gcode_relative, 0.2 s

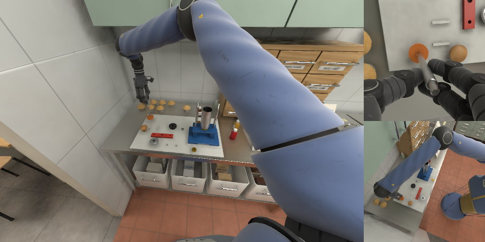R 917 45 194, -14 -1 -99, -88 46 12, 0, tips 0 -11 176, 15 13 178, -15 2 175. Base. Head -14 40. Camera 141 -23 632, 74 -18 -65, -24 -97 0

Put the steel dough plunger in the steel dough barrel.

G4 P0
